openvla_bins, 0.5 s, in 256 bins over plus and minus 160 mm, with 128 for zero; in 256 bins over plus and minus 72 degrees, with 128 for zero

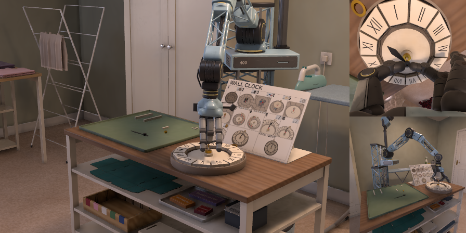R 134 98 2011, -2 98 21, 1 21 -98, 8, tips 0 -18 158, 30 110 168, 0 14 160, -30 110 168. Base. Camera 708, 0 -97 -26

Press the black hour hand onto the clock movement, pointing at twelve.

128 141 131 128 128 128 0 128 128 128 128 128 128 128 128 128 128 128 128 128 128 128
